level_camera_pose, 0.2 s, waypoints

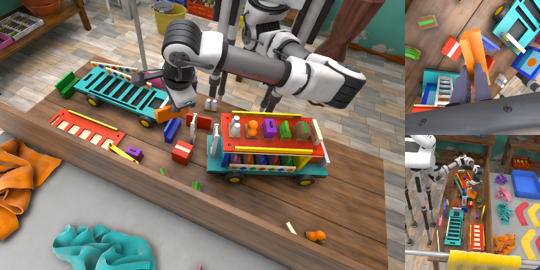R -46 458 407, -11 97 20, -46 -23 86, 7. Base. Camera 721, 5 82 57, 100 -6 0
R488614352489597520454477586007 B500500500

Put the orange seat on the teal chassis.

R484616357492598520470479593000
